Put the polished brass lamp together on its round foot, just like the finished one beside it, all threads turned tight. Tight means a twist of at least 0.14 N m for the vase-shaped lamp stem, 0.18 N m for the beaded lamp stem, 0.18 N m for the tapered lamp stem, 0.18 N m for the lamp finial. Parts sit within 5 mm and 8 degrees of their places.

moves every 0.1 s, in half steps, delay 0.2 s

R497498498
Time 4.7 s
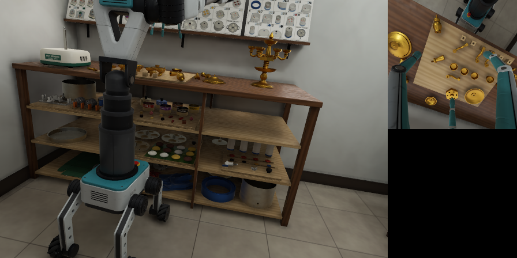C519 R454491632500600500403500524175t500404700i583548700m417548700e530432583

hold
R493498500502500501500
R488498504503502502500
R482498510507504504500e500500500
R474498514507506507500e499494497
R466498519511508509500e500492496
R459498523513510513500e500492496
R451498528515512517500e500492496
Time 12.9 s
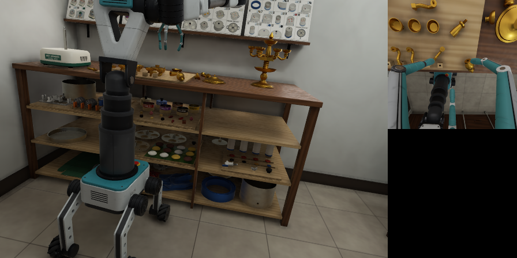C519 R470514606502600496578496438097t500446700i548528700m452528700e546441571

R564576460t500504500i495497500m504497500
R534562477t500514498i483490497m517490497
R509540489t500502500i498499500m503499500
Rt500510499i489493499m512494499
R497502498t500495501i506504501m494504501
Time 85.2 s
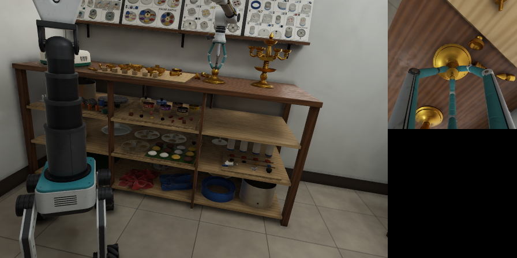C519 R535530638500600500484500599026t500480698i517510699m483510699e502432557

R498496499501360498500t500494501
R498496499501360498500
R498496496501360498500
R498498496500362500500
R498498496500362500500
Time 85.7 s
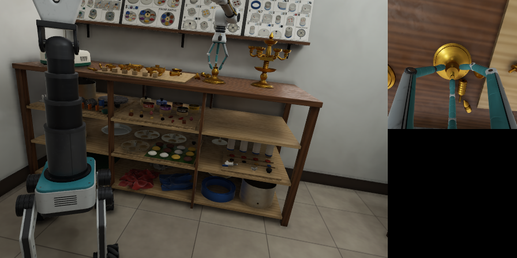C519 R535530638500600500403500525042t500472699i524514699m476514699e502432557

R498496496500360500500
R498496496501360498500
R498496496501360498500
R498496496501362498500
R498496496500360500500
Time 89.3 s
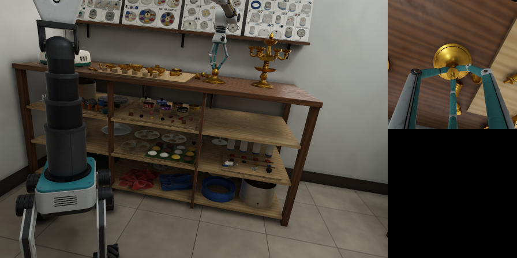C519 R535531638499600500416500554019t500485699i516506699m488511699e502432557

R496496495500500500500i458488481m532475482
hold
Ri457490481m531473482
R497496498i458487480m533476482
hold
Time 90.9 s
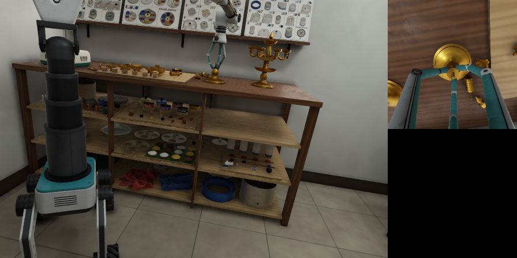C519 R535530638499600500436499577020t500485699i516506699m488512699e502432557

Ri501501500m499501500
Rt500499500i501501500m498501500
Rt500499500i501502500m498501500
Rt500498500i502502500m497502500
Rt500490500i507506500m491503500
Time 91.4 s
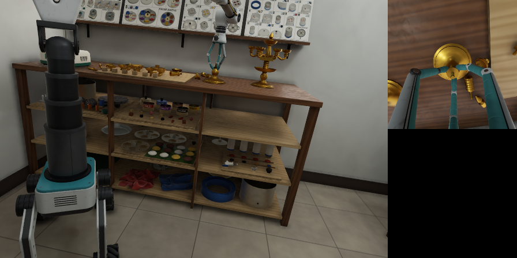C519 R535530638499600500436499577025t500482699i518507699m487513699e502432557

R498496496t500483500i511509500m486504500
Rt500481500i514511500m483505500
Rt500483500i515510500m483507500
Rt500484500i515510500m483508500
Rt500484500i515509500m484509500
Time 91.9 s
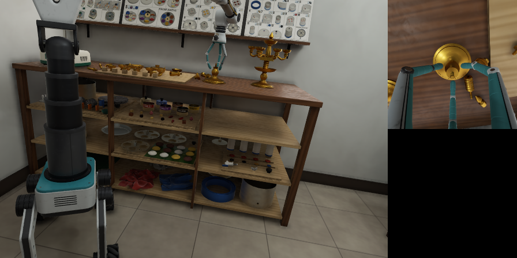C519 R535530638499600500437499577064t500460699i534519700m468520699e502432557

Rt500483500i515509500m484509500
Rt500483500i515509500m484509500
Rt500483500i515509500m484509500
Rt500483500i515509500m485508500
Rt500483500i515509500m485508500
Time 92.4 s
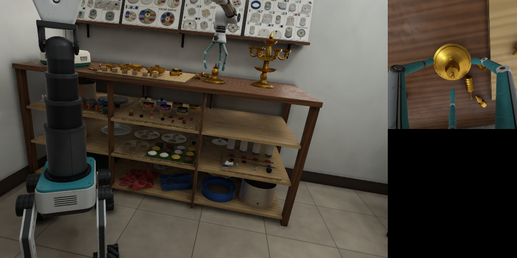C519 R535530638500600500437499577121t500433699i557533700m442534700e502432557

hold
hold
hold
R498492496
R498486496
R498476496
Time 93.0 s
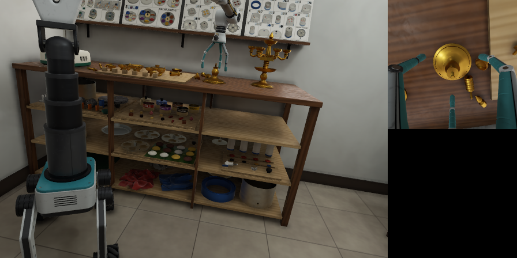C519 R535530638499600500437499577154t500416699i572542700m428542700e502432557

R498466496
R499452497
R498440496
R497442486
R492452469
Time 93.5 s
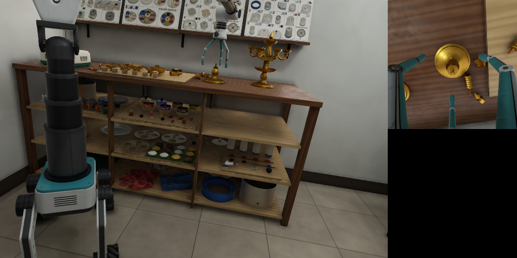C519 R535521638500600500437499577154t500416699i572542700m428542700e502430555

R490460449e510470459
R488462433
R489464431
R491470440
R491478459
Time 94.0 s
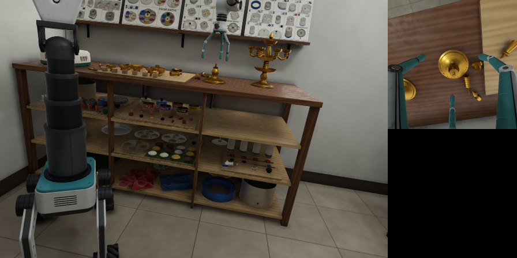C519 R533514628500600501437500577154t500416699i572542700m428542700e504420544

hold
hold
hold
hold
hold
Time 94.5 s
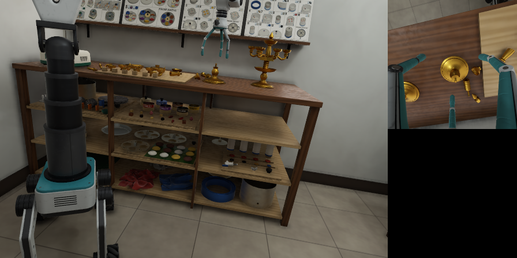C519 R532511623500600500437499577154t500416699i572542700m428542700e504417539

B500500501
B498497509
B494493522
B490488537
B487484550
B485480561
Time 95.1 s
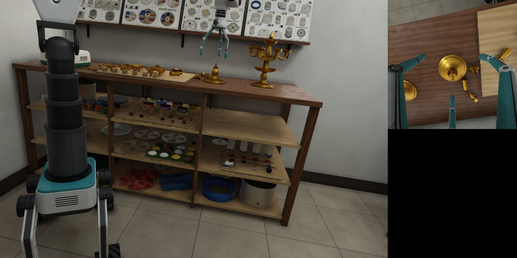C519 R529511629500600500433499575154t500416699i572542700m428542700e505417546

B483477569
B482476575
B481476576
B482477574
B483478569
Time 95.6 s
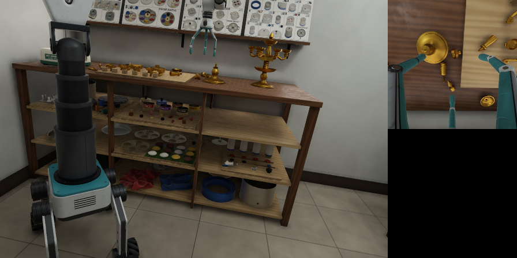C519 R505512665499600500416499554154t500416699i572542700m428542700e503417576

B485481561
B487484550
B491488537
B495493522
hold
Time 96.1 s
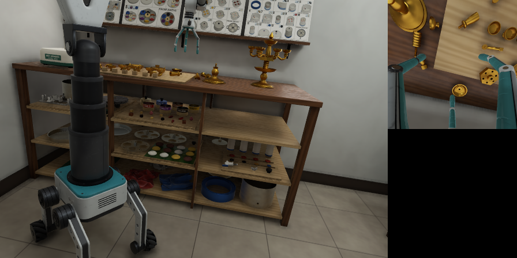C519 R481512685500600500407500537154t500416699i572542700m428542700e496417599

hold
hold
hold
hold
hold
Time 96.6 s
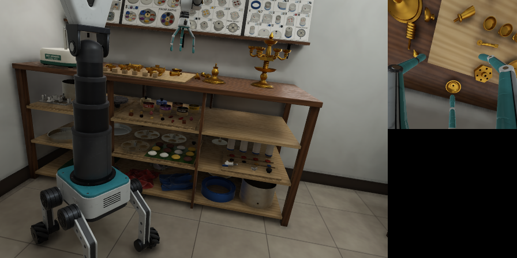C519 R478511687500600500406500535154t500416699i572542700m428542700e496416600

R481482493
R458468487500498500500
R418480490500494500500
R385506495500490500500
R360530500500484500500
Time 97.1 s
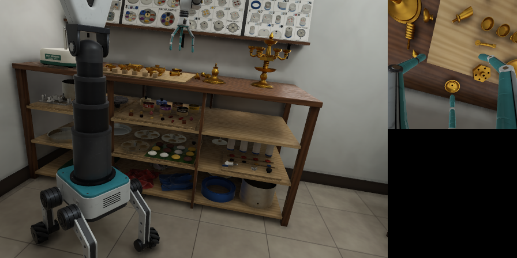C519 R472508686499600500406499534154t500416699i572542700m428542700e495416600

R353538503500482500500
R353540503500478500500
R351538502500478500500
R351538502500478500500
R351538502500478500500
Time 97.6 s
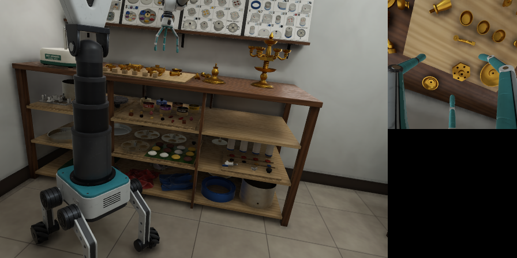C519 R444515688500600500402500522154t500416699i572542700m428542700e486426612

R351538502500478500500
R353538503503480499500
R361540501503482499500e409584546
R379544500503486499500e411568538
R415548500
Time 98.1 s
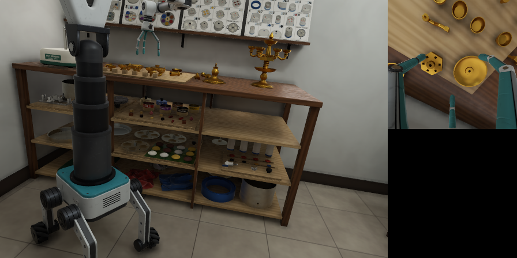C519 R411524690500600499400500506154t500416699i572542700m428542700e470446625

R453548499
R485534497
hold
hold
hold
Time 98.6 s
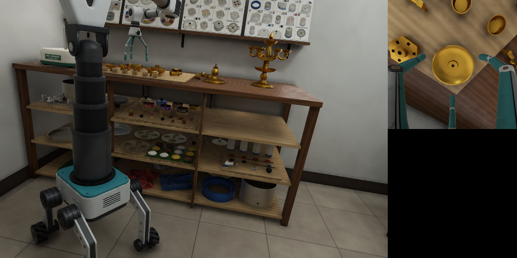C519 R397534690501600500400501501154t500416699i572542700m428542700e461453628

hold
R501510498
R501524498
R500540496
R499544497
R500542496
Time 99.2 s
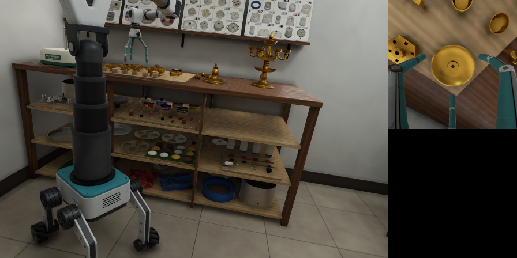C519 R397538691500600500400500501154t500416699i572542700m428542700e460454628

R499532497
R502520497
R502510497
R499504497
R499500497
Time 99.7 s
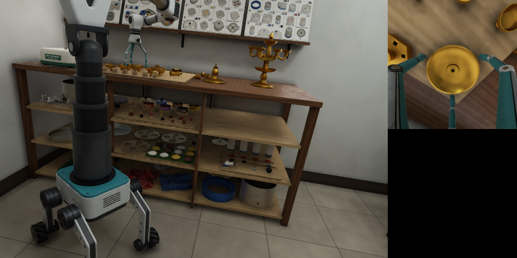C519 R397545690500600500400500501154t500416699i572542700m428542700e460457628

hold
hold
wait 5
Rt500505500i497498500m504498500
hold
Rt500505500m504498500
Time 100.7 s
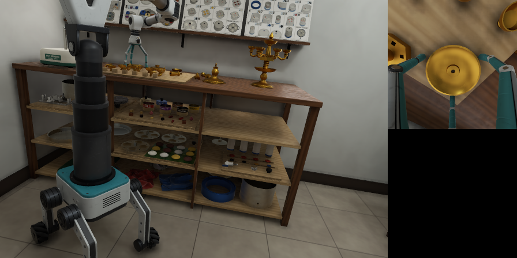C519 R397546691500600500400500501154t500416699i572542700m428542700e459457628

Rt500505500i497498500m504498500
Rt500505500m504498500
Rt500505500i497498500m504498500
Rt500505500i497498500m504497500
Rt500505500i497498500m504497500
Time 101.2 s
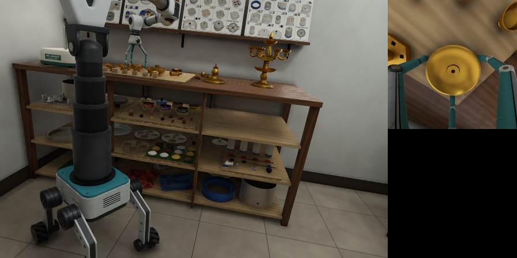C519 R397546691500600500400500501138t500426699i567538700m435538700e459457628

Rt500505500i497498500m504497500
Rt500501500i497498500m504498500
Rt500499500i497498500m504498500
Rt500502500i499500500m502499500
Rt500512501i489494501m512493501
Rt500521500i478488501m522487500
Rt500526500i471483501m529483500
Rt500524500
R498492496i472483500m528482499
R498486496
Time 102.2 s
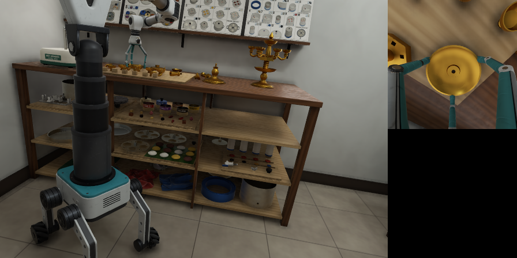C519 R397546691500600500400500501125t500433699i561536700m441534699e460457628

R499480497
R502470497
R502454497
R500426496
R499410497
R499406497
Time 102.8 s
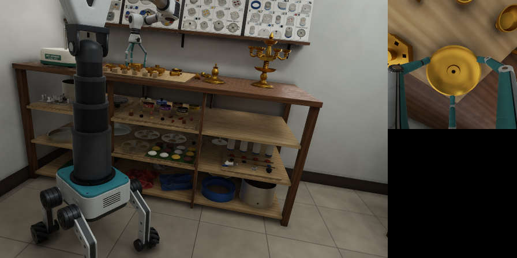C519 R397542691500600500400500501124t500433699i561536700m441534699e461455628

R500426496
R500454496i473482500
hold
hold
hold
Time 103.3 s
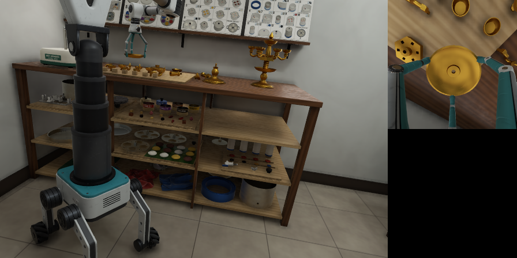C519 R397527690500600500400500501124t500433699i561536700m441534699e462451628

hold
B494496500
B482490500
B469482500
R511494498499500502500 B459475500
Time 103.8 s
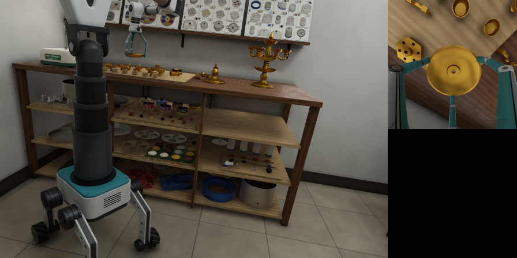C519 R399527690501600500400501501124t500433699i561536700m441534699e465451627

B452470500
B448468500
B447469500
B450471500
B457475499
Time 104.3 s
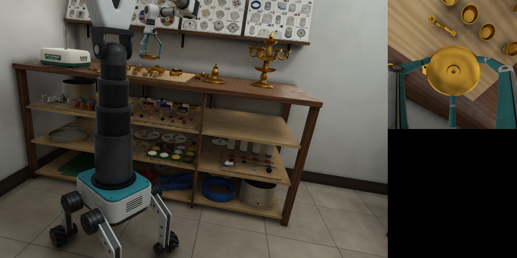C519 R429528686500600499400500501124t500433699i561536700m441534699e493451624

B467481499
B479488500
hold
hold
hold
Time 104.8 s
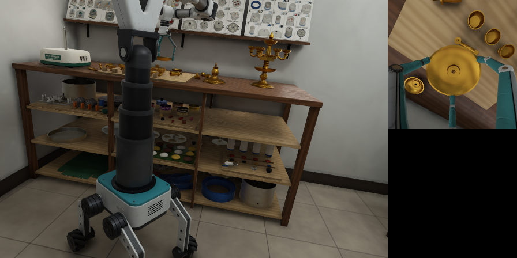C519 R447527684500600500400500501124t500433699i561536700m441534699e511451621

hold
hold
hold
hold
Ri473481500m527481499
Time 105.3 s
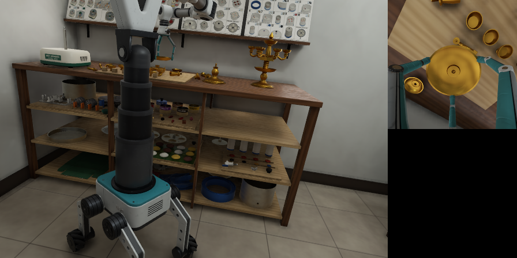C519 R446527683500600500400500501124t500433699i561536700m441534699e510451621

hold
hold
R515468488
R535446479
R574440462
R607452445
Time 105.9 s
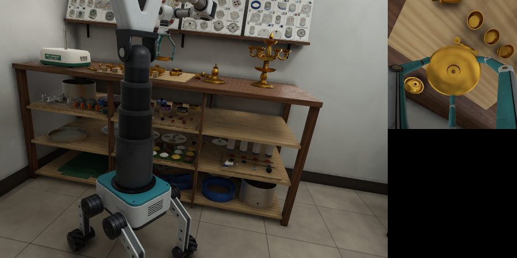C519 R447526683500600499400500501124t500433699i561535700m441534699e513449620

R631466432
R642470427
R643472425e594378413
R642472427e577386409
R642474427e570402402
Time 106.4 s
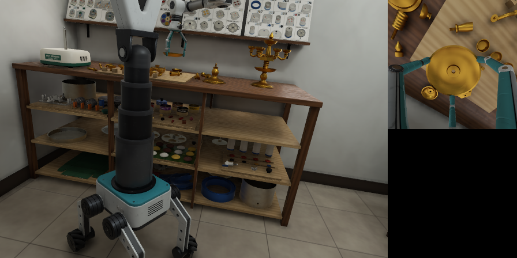C519 R471518671500600500400500501124t500433699i561535700m441534699e535425605

R645474427e562414400
R645474427e557432396
R645474427
R644476428
R641476429
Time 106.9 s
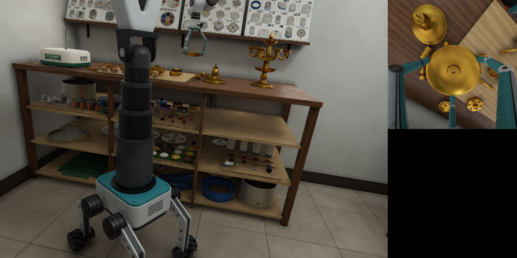C519 R502513655500600500400500501124t500433699i561535700m441534699e549406581

R634484432e539488406
R618496438e533500419
R582518458
R543534478
R513532491
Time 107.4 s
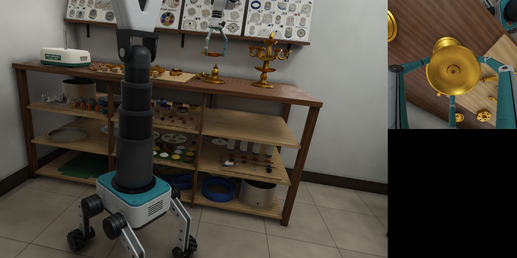C519 R532511640500600500400500501124t500433699i561535700m441534699e557401560

R499520497
hold
hold
hold
hold
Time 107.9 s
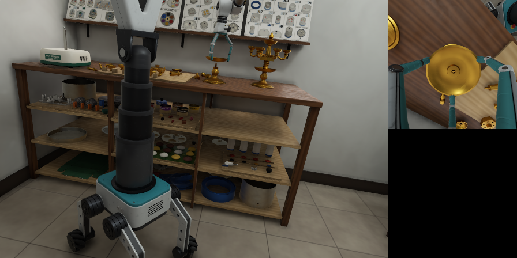C519 R535517638500600500400500501124t500433699i561535700m441534699e557402561

hold
hold
R496494500
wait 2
R498494499
hold
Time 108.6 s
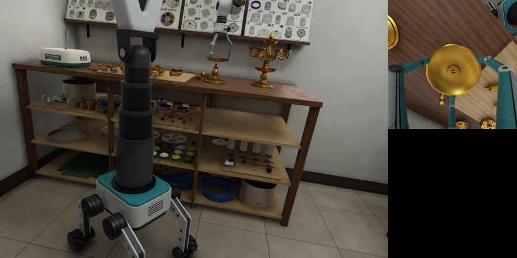C519 R535517638500600500400500501124t500433699i561535700m441534699e557402561

hold
R498496499
R500500500502500501500
R502504501
R502506501
R500506500
R498506499
